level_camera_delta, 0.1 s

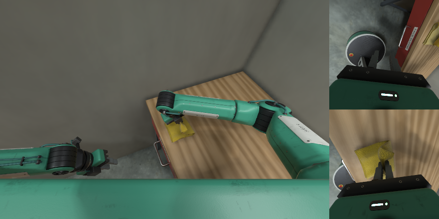R 77 638 381, 34 93 15, 86 -37 36, 8. L -227 635 165, 40 90 16, 83 -43 35, 32. Base. Head 0 54. Camera 1511, 0 82 58, 100 0 0

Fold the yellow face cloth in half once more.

R488515495503500494496 L500500500 B500500500
